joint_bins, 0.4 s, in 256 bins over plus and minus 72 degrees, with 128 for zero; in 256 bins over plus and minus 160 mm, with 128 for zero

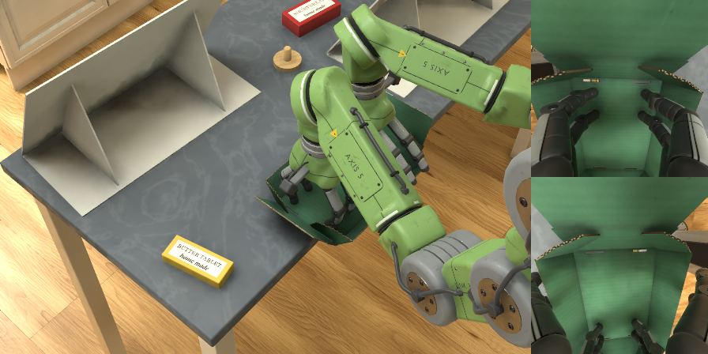R joints -17 -6 52 56 129 138 -35, 466 -69 31, -12 0 -99, -99 0 12, 126, tips 19 -101 127, 18 102 129, -18 103 128, -18 -102 129. L joints -19 3 22 83 53 -138 -109, 471 60 17, 0 0 -100, 100 -1 0, 59, tips 18 37 147, 18 -38 146, -18 -38 147, -18 37 146. Torso joints 798. Base. Camera 32 656 1008, 43 -46 -78, -75 -66 -3

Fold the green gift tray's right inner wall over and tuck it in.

124 112 126 151 134 113 141 255 128 128 128 128 128 128 128 128 128 128 128 128 128 128 128 128 128 128 128 88 128 128 128 128 128 128 128 128 128 128 128 128 128 128 128 128
